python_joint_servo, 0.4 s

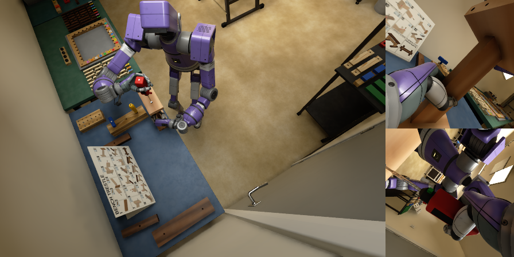R joints 85 33 -38 97 -28 84 36, 386 -2 1268, -2 100 0, -100 -2 -1, 0, tips 15 30 121, 21 51 124, 5 39 118, -12 45 119. L joints 41 13 -28 80 106 -74 -10, 376 -69 914, -69 -70 -16, -69 71 -12, 13, tips 15 -24 124, 21 -52 126, 5 -52 125, -12 -50 119. Torso joints 460. Base. Camera 864 396 2111, -34 -15 -93, -25 97 -6
right.servo_j([1.490, 0.573, -0.662, 1.687, -0.488, 1.469, 0.627])
right.gripper.move(0.000)
right.move_thumb(0.015, 0.030, 0.121)
right.move_index(0.021, 0.051, 0.124)
right.move_middle(0.005, 0.039, 0.118)
right.move_ring(-0.012, 0.045, 0.119)
left.servo_j([0.707, 0.230, -0.484, 1.395, 1.854, -1.290, -0.172])
left.gripper.move(0.013)
left.move_thumb(0.015, -0.024, 0.124)
left.move_index(0.021, -0.052, 0.126)
left.move_middle(0.005, -0.052, 0.125)
left.move_ring(-0.012, -0.050, 0.119)
torso.move(0.460)
base.move(0.000, 0.000, 0.000)

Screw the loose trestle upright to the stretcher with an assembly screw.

right.servo_j([1.465, 0.582, -0.658, 1.700, -0.502, 1.452, 0.606])
right.move_thumb(0.022, 0.072, 0.100)
right.move_index(0.018, 0.024, 0.109)
right.move_ring(-0.011, 0.043, 0.118)
left.servo_j([0.707, 0.228, -0.484, 1.387, 1.852, -1.290, -0.184])
left.gripper.move(0.000)
left.move_thumb(0.017, -0.077, 0.096)
left.move_index(0.017, -0.014, 0.101)
left.move_middle(0.005, -0.043, 0.121)
left.move_ring(-0.011, -0.044, 0.116)
